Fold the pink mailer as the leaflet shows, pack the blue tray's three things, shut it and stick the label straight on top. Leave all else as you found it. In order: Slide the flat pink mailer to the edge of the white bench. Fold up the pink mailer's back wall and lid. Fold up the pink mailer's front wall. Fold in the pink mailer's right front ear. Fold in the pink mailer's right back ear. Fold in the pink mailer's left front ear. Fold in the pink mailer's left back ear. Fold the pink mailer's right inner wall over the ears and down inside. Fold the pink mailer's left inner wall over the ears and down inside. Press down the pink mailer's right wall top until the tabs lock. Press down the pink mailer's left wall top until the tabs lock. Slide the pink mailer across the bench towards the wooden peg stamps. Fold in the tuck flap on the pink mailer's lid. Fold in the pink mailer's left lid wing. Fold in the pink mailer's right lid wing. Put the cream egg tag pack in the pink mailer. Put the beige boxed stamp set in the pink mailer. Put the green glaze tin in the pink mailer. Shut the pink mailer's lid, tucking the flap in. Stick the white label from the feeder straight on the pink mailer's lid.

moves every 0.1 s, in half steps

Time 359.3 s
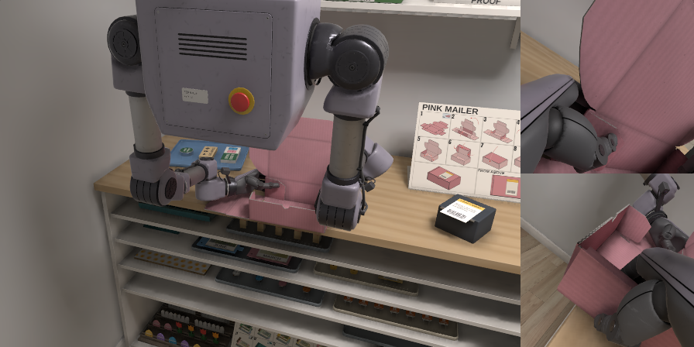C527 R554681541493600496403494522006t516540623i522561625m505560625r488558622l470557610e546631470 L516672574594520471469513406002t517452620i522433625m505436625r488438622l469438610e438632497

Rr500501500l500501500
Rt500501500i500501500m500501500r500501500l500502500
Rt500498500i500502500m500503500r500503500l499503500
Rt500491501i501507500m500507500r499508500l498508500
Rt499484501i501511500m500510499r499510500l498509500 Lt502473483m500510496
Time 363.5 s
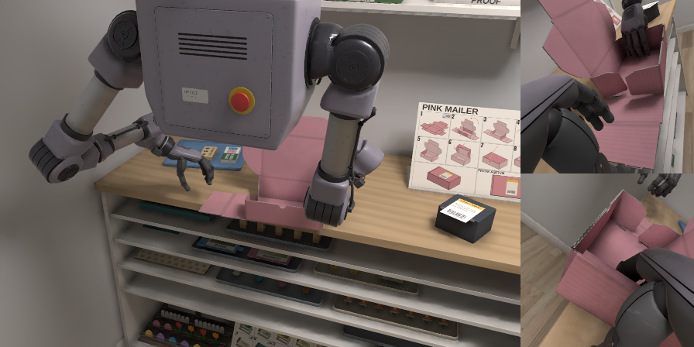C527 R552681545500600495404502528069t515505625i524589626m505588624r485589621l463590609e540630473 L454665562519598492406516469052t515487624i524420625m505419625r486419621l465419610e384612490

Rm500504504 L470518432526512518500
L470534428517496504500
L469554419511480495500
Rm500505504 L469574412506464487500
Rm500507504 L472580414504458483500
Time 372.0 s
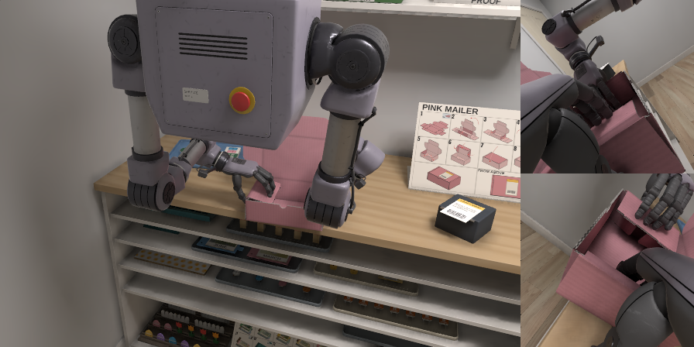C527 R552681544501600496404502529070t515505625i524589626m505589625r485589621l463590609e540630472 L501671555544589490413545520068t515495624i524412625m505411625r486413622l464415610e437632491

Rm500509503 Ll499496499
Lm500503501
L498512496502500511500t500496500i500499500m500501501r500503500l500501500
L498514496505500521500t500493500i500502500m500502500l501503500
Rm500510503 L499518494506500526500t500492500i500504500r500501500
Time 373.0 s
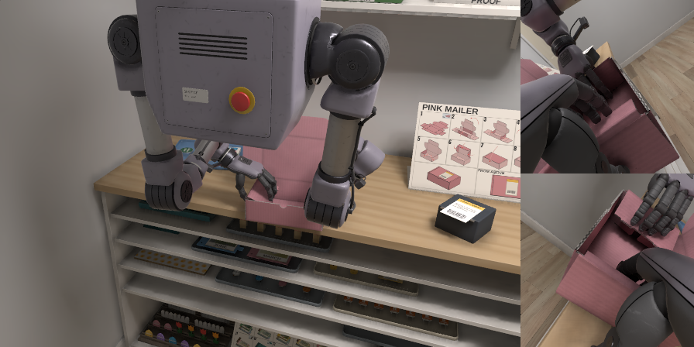C527 R553681544501600496404502529070t515505625i524589626m505589625r485589621l463590609e540630472 L501674556525597494407526524062t515487624i524410625m505409624r486413621l464415609e448631489

L492538494498506516500
L493522500500506510500t500496500i500506500m500505501r500501500l501503500
L492518504500506507500t500495500r500501500l501504500
L488518504499508509500i500505500m500504500l501504500
L488514504499508509500t500496500i500505500m500504500r500501500l501504500
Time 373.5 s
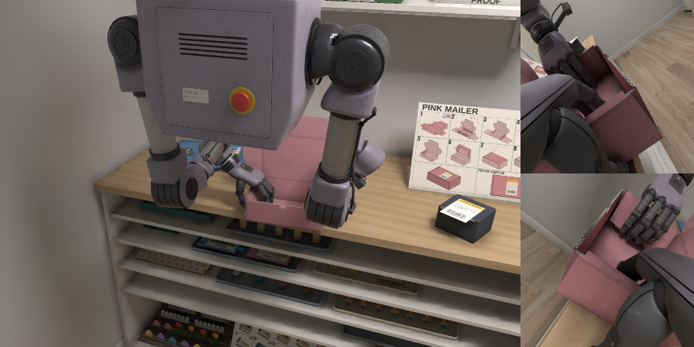C527 R553681544501600497404502529070t515505625i524589626m505590625r485589621l463590609e540630472 L499680556517598492406519530051t515482624i524416625m505416625r486415621l465420610e451631492

L489508502499506509500t500496500i500505500m500504500r500501500
L490500503500504507500i500505500m500504500l501503500
L490494503498504506500t500495499i500506500m500504500r500501500l501503500
L489494502t500494499i499507500m500505500r500501500l501503500
Rm500509502 L489496502t500493498i499507499m500505499r500501500l501503500
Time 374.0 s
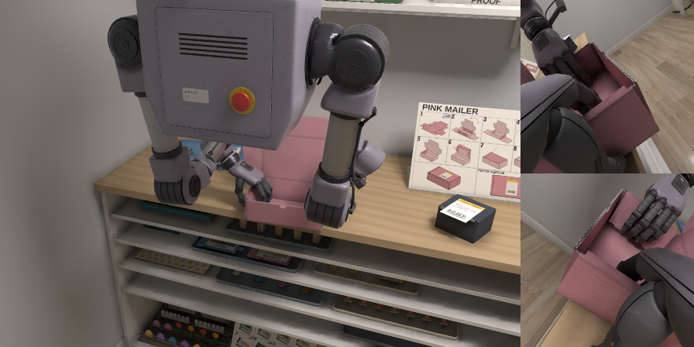C527 R553681544501600496404502529070t515505625i524589626m505590625r485589621l463590609e540630472 L497680557512599490407515532038t515475624i523421626m505422625r486416621l466425610e452631495

L491498499498500499500t501493499i499508499m500505499r500502500l501503500
L493498500t501493499i499508499m500505499l501503500
L493500500500500497500t501493499i499508499m500504500r500502500l501503500
L493500500498500496500t500493499i499508499m500504500r500502500l501503500
L494498498498500496500t500493498i499508499m500504500r500502500l501503500
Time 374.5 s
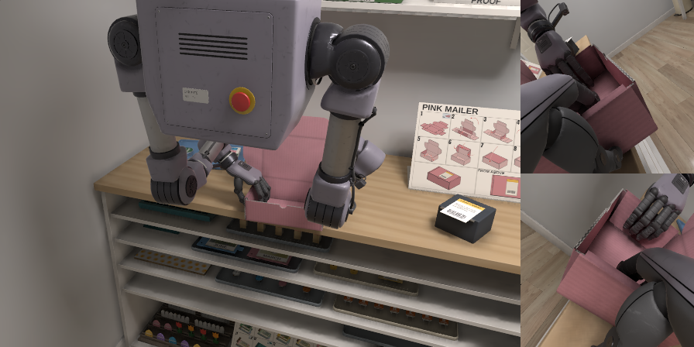C527 R553681544501600496404502529070t515505625i524589626m505590625r485589621l463590609e540630472 L496679557515598489407517532023t516466622i523428625m505428625r486419621l467429610e450631496

L496498499500500497500t500492498i499509499m500505499r500502500l501503500
L496498499500500497500t501491497i499508498m500505499r500502500l501503500
Lt501489496i499508498m500504499r500502500l501503500
Lt501488496i499507498m500504499r500503500l501503500
L500500497t501488496i499507499m500503500
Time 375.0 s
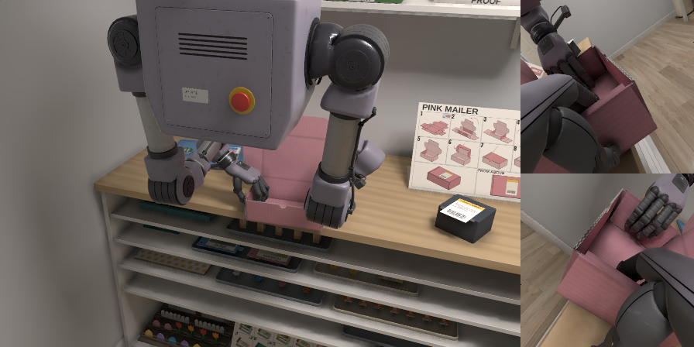C527 R553681544501600496404502529070t515505625i524589626m505590625r485589621l463590609e540630472 L496679557516598489407519532012t516462621i522435624m505435623r486422621l468434610e448631496

Lt501487496m500503500r500503500l500502500
Lt501486495i500507499m500503500r500503500l500502500
Lt502484494i499508498r500503500
Lt502483493i499509497m500504499r500503500l500502500
Lt502481493i499510497m500504499r500503500
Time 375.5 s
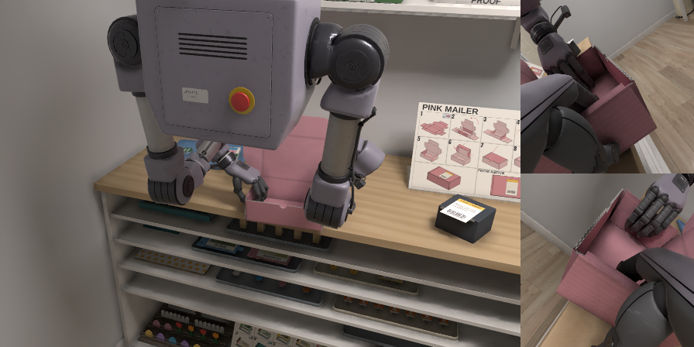C527 R552681544501600496404502529070t515505625i524589626m505589625r485589621l463590609e540630472 L495679557516598489407519532009t516461622i522437624m505437624r487426621l469437610e448631496

Lt502481492i499510497m500504499r500503500l500502500
Lt503480491i499510497m500504499r500503499
Lt503479490i499509497m500504499r500504499l500502500
Lt503478490i499510497
L502504497t503477489m500504499l500502500
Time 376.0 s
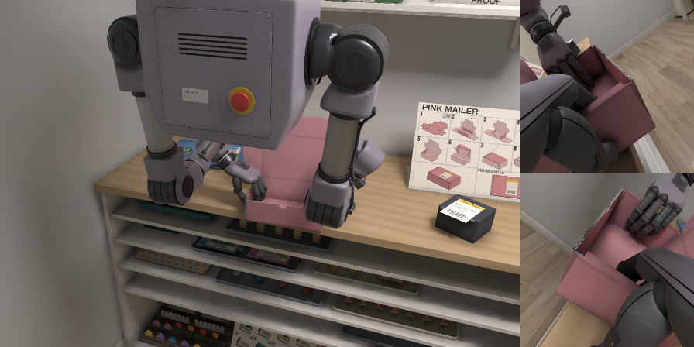C527 R552681544501600496404502529070t515505625i524589626m505589625r485589621l463590609e540630472 L495679557516598489407519532004t515459622i522440624m505440623r487431621l469439610e448631496

Rm500511503 L501508498t504475488i499512496m500505498r500502500
L500512497t504475487i499513496m500506498r500502500l500502500
L500516497t504474487i499514495r500502500
L500520497i499515495r500502500l500503499
L499522494t503474487i499516494m500508497r500502500
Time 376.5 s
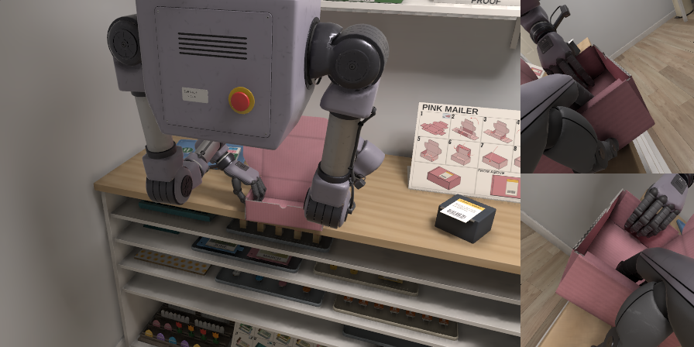C527 R552681544501600496404502529070t515505625i524589626m505589625r485589621l463590609e540630472 L495680558517598489407519532003t516456621i522438625m505439624r488434620l469440609e447631497

Rm500512503 L499526494t503474486i499518493m500508497r500503500
L499528494t503473485
L499528494i498519492r500503500
Rm500513502 Lt503473485i498521492r500503500l500503499
L500526493t504473484i498521491m500510496
Lt504472484i498522491r500503499l500503499
Rm500513502
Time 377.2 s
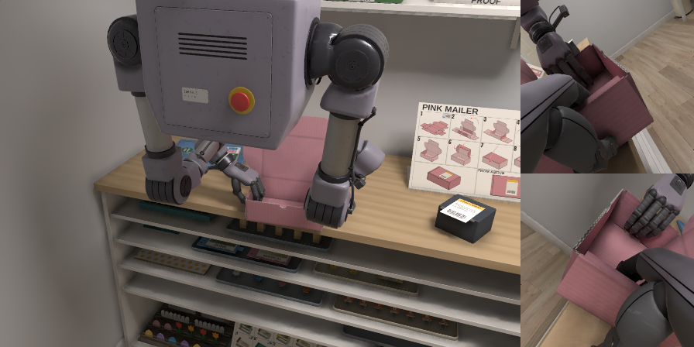C527 R552681544501600496404502529070t515505625i524589626m505589625r485589621l463590609e540630472 L494680558517598489408520533002t517454620i522437625m505438624r488438620l469438609e447631497

Lt504472483i498523491m500511496r500504499l500502500
R498518489t500501500m500505502r500498500l500499500
R498508489t500504500i500497500m500498501r500496500l501496501
R498496489m500495501r500495500l501495500
R500484490t500504500i500497500m500495500r500495500l501495500
R501474496t500504500i500497500m500495500r500495500l501496500
R502470501499500502500t500504500i500497500m500495500r500496500l501496500
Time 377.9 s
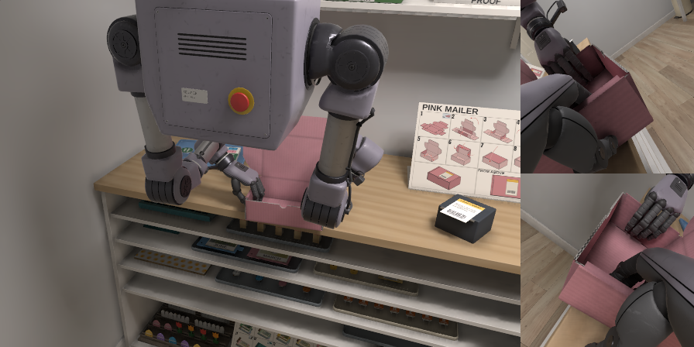C527 R552678543503600494404504529061t515509625i524586626m505584625r486583621l464583609e538630472 L494680558517598489408520533002t517454619i522437625m505438625r488438621l469438609e447631497

R500472503503500507500t500504500i500495500m500495500r500495500l501496500
R504472505505500513500t500504500m500495500r500496500l501496500
R503472507506502516500t500504500i500495500m500495500r500495500l501496500
R505472506506502516500t500504500i500496500m500495500r500496500l501496500
R504472505506502516500t500504500i500495500m500495500r500495500l501495500
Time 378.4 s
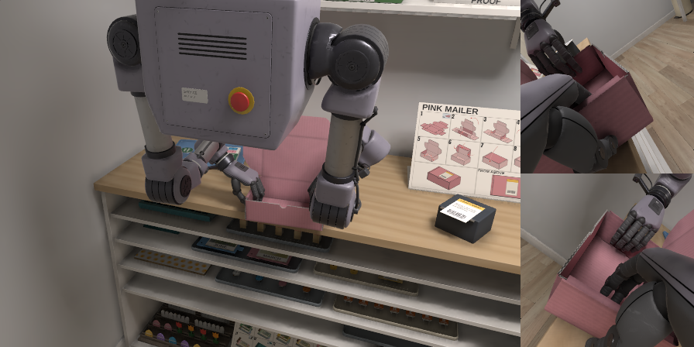C527 R552671545492600498405493530048t515515625i523579626m505576626r487576621l466577609e544630471 L494680558517598489408520533002t517454619i522437625m505438625r488438621l469438609e447631497

R506470502505500513500t500504500i500495500m500495500r500496500l501496500
R506466499503500510500t500504500i499494500m500495500r500495500l501496500
R507466497503500507500t500504500i499494500l501497500
R511472495t500505500i499494500m500497500r500497500l501497500
R520486492500500503500t500505500
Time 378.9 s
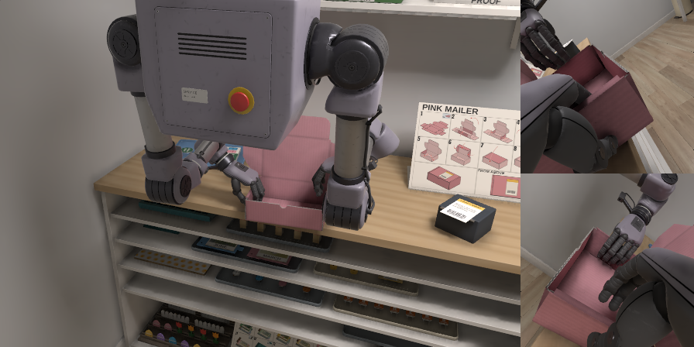C527 R553663546484599501406485530034t515521625i523571626m505570626r487570621l467571609e550630470 L494680558517598489408520533002t517454619i522437625m505438625r488438621l469438609e447631497

R526498491t500504499i500497499m500498499
R520510492t501512497i499493498m500497499
R508514496t500501500i500500499m500501500
R502518497i500502501m500501501
R501516498
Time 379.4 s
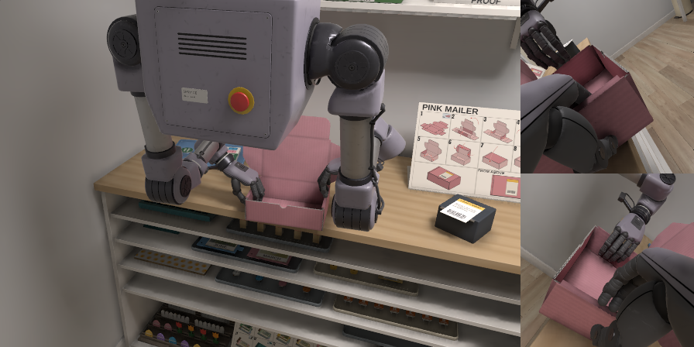C527 R556664545483599502406484529025t515527624i522567625m505568625r487569621l467570609e555630468 L494680558517598489408520533002t517454619i522437625m505438625r488438621l469438609e447631497

R502518497i500502501m500501501
R502524497i500503501
R502528497m500501501
R502532497
R502532497i500503501m500501502
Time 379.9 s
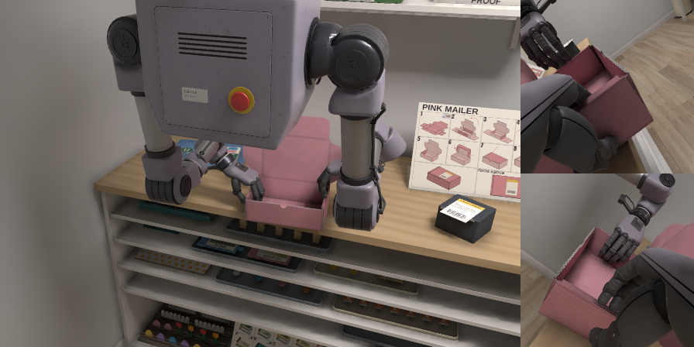C527 R556664545482598502406482528027t515525624i522567625m505568624r487569621l467570609e556630468 L494681558517598489408520533002t517454619i522437625m505438625r488438621l469438609e447631497

Ri500504501
hold
Rm500502503
Ri500504502
Ri500505502m500502504
L500524493
Rm500502504 L500518493
Ri500506502 L499510494499498502500
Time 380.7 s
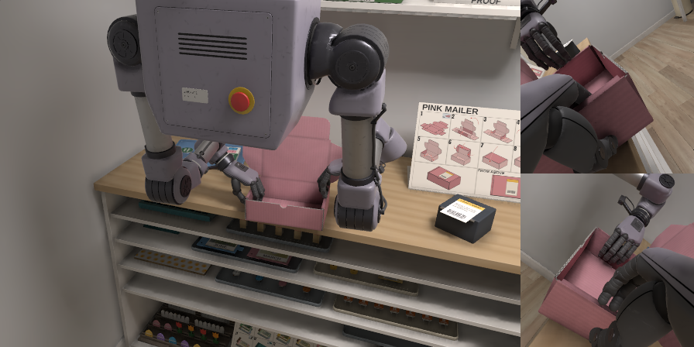C527 R556665545481598503406481528028t515525624i522567625m505569624r487569621l467570609e556630468 L494680558517598489408520533002t517454619i522437625m505438625r488438621l469438609e447631497

Rm500502504 L498504496500500500500
L497498498t503478488i499518493m500509496r500503499
Rm500502504 L498498499t501492497i500506498m500503499r500501500l500501500
Lt500500499i500499500m500499500r500499500l500499500
Rm500501504 Lt500500499
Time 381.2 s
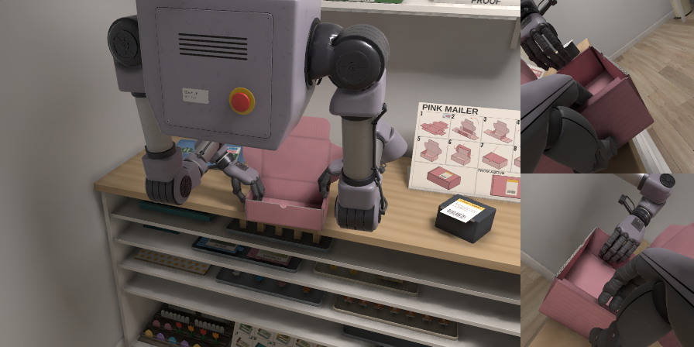C527 R556664545481598503406481528029t515525624i522568625m505569625r487569621l467570609e556630468 L494680558517598489408520533005t517456620i522436625m505437625r488438621l469438610e447631497

Lm500499500r500499500l500498500
Lt500500499i500499500r500499500
Ri501506501 Lt500502500i500497500m500497500r500497500l499497500
Lt500511502i501494499m500493499r499493500l498493500
Ri500501500m500502505 Lt499517504i501494500
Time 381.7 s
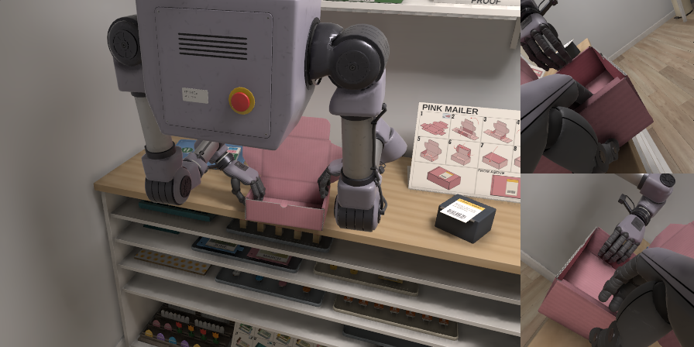C527 R556665545481598504406481528030t515525624i523573626m505567624r487569621l467570609e556630468 L494680558517598489408520533013t517460620i522432625m505433625r488434621l468434610e447631497

Ri500496499 Li500497500m500497500r500496500
Rm500504506 L498498499i500500501
Ri500497499 L498482499i500502500m500501501
R502530497m500505507 L500464500500498500500t499501501r500501500l500501500
Ri500499500 L504448501503488507500t500499500i500502499
